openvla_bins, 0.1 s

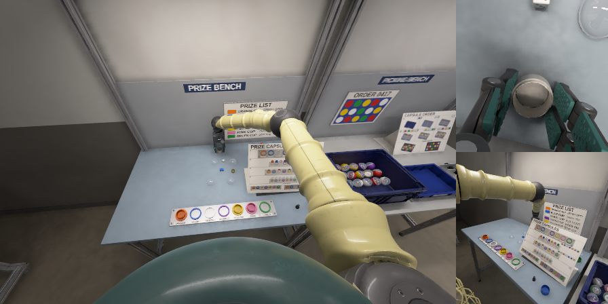R -63 -24 1137, 1 70 71, -100 7 -6, 45. Base. Camera 827, 0 -70 -71

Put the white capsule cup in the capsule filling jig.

128 124 116 128 128 128 94 128 128 128
